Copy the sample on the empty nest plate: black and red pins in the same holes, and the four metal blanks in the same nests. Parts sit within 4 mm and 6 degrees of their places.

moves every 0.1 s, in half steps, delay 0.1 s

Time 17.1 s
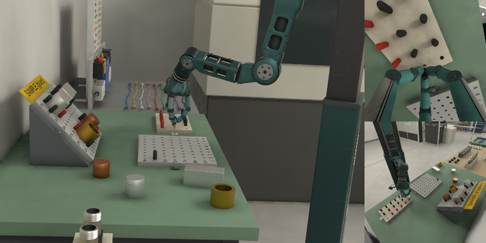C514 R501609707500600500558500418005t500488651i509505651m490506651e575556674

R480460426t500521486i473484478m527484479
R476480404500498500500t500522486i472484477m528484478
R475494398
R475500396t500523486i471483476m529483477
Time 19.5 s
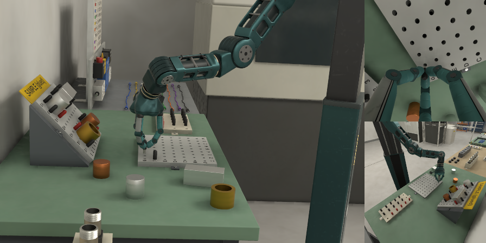C514 R479609620500600500559500420005t500489651i508505651m490506651e544539641

R502510502
R502510500
R500510500
R500510500
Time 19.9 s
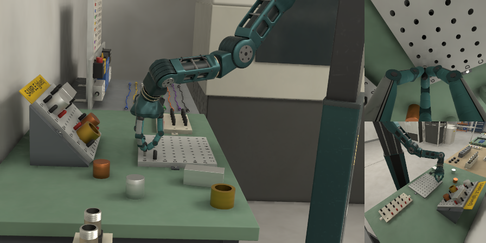C514 R480611621500600500559500419005t500489651i508505651m490506651e544539641

R500510500
R500508500
R500508500
R500508500
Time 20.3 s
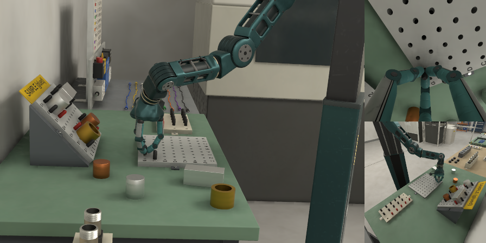C514 R480613621500600500559500420005t500489651i508505651m490506651e544538641

R500506500
hold
Rm528483476
hold
Rt500520488i475486481m525485481
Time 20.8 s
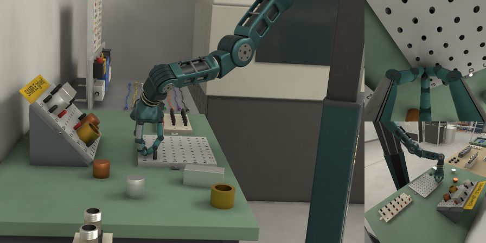C514 R480615621500600500559500420005t500489651i508505651m490506651e543538640

Rt500509496i489493494m511493494
R500500500t500499500i500500501m500500501
R500498500i501500500m499500500
Rt500499499i501501499m499501499
R500496500t500499499i501501499m499501499
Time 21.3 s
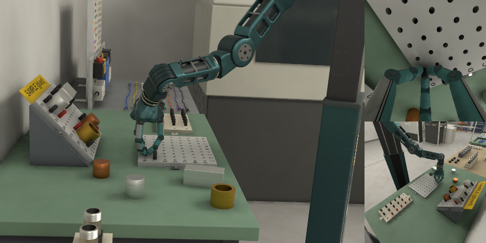C514 R480614620500600500559500420009t500486652i510506652m488507652e544538640

R500488502t500496499i504502499m497502499
R501468504t500494500i507504500m495503500
R501448510t500495501m496502501
R505452542i504502501m497502501
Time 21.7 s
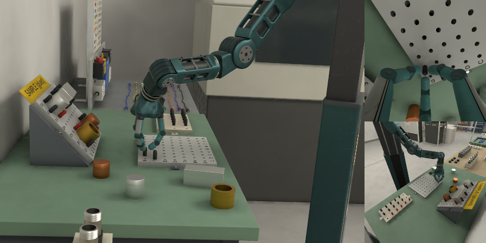C514 R480609621500600500559500420019t500481651i515509651m484509651e545539641

R510470577t500499501
R513488599
R512498605
R512500605
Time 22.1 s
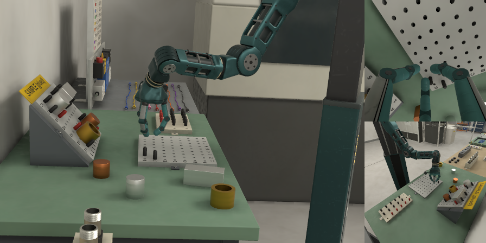C514 R482603638500600500559500420024t500479652i517510652m483510652e551546651

R513500603
R513500601
R513502601
R511502603
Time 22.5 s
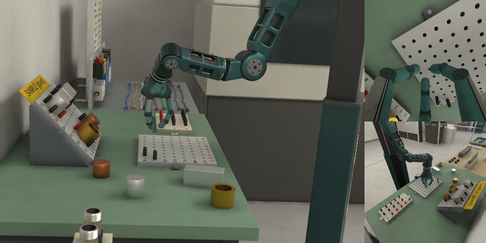C514 R484603661500600500559500420024t500479652i517510652m482510652e558551661

R511500603
R513500603
R513500603
R511500603
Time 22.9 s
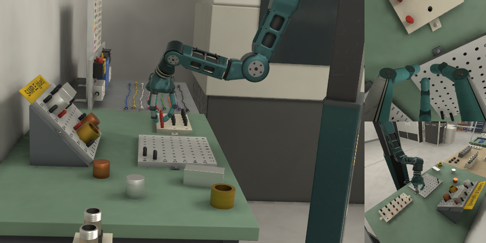C514 R487604684500600499559500420024t500479652i517510652m482510652e563553669

R511502599502502500500
R511522581
R507542558
R504548530
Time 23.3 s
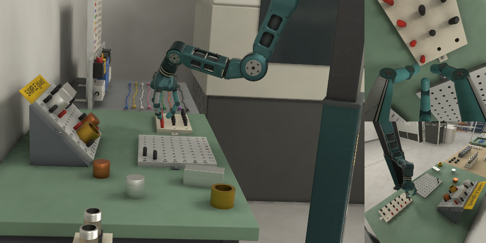C514 R490607704500600500559500419024t500479652i517510652m482510652e564554675

R501540510
R500524500
hold
hold
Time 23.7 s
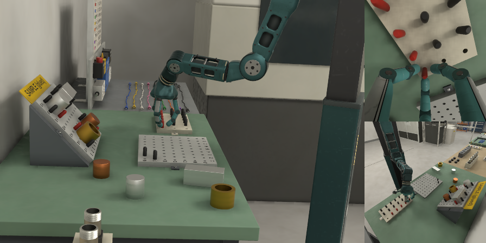C514 R490614706500600500559500419024t500479652i517510652m482510652e564553676

hold
Rt500504500i497498500m503498500
Ri496498500
Rt500504500i496498500m503498500
Rt500504500i496498500m503498500
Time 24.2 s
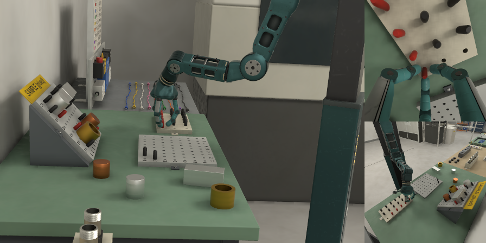C514 R490614706500600500559500419019t500482652i515509652m484509652e564554676

Rt500504500i496498500m503498500
Rt500504500i496498500m504498500
Rt500504500i497498500m504498500
Rt500502499i497498498m503498499
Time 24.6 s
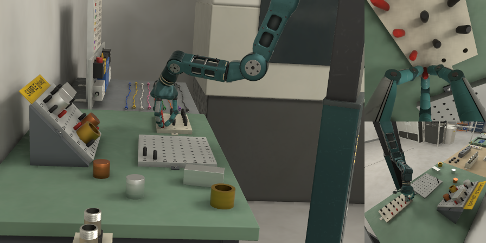C514 R490614706500600500559500419010t500487652i511507653m488507652e564554676

Rt500512493i483490489m515491490
Rt500521487i473485479m526485480
R500496500
R500486500t500520488
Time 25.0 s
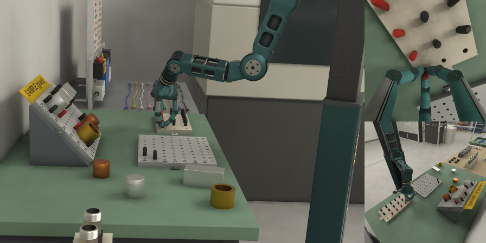C514 R490614706500600500559500419006t500489651i509505652m490506651e564554676

R500470500i474485480m525485481
R500450498m525485480
R502442482500498500500
R503450447
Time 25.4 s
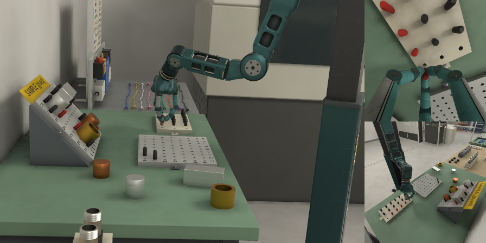C514 R490607706500600501559501419005t500489651i509505651m490506651e564554676

R504466419500496500500
R506484404500494500500
R505496399498494498500
R505500399498494498500
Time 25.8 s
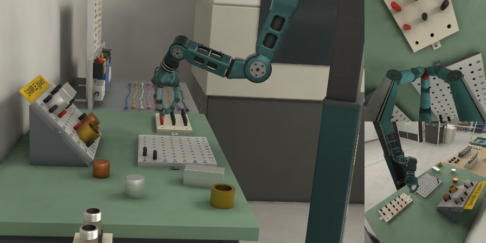C514 R491599690499600501561501421005t500489651i509505651m490506651e567554671

R505502399500494500500
R505502399500494500500
R505500399498494498500
R505500399498496498500
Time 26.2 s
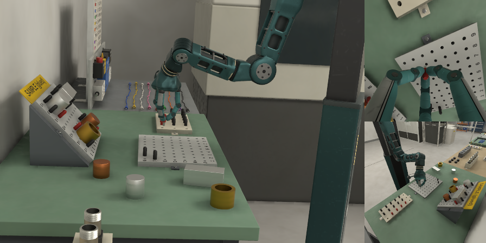C514 R492600668499600501565501424005t500489651i509505651m490506651e567555666

R505500399498496500500
R505500399498494500500
R505500399500494498500
R505500399500494498500
